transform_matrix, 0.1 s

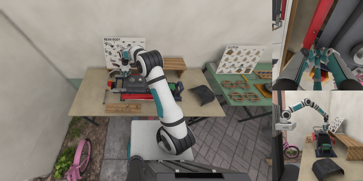R 671 297 198, 3 5 -100, -89 46 -1, 12, tips 0 -13 147, 13 -4 147, 8 12 146, -9 11 147, -14 -5 146. Base. Head 0 57. Camera 13 189 906, 54 0 -84, 0 -100 0
matrix: -0.459 -0.888 0.035 0.671 -0.886 0.461 0.052 0.297 -0.062 -0.007 -0.998 0.198; gripper: 0.012; thumb: 0.000 -0.013 0.147; index: 0.013 -0.004 0.147; middle: 0.008 0.012 0.146; ring: -0.009 0.011 0.147; little: -0.014 -0.005 0.146
base: 0.000 0.000 0.000
head: 0.001 0.996

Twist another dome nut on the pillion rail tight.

matrix: -0.461 -0.887 0.035 0.671 -0.885 0.462 0.052 0.297 -0.062 -0.007 -0.998 0.198; gripper: 0.006; thumb: 0.000 -0.013 0.146; index: 0.012 -0.004 0.147; middle: 0.006 0.008 0.146; ring: -0.007 0.008 0.147; little: -0.010 -0.004 0.147
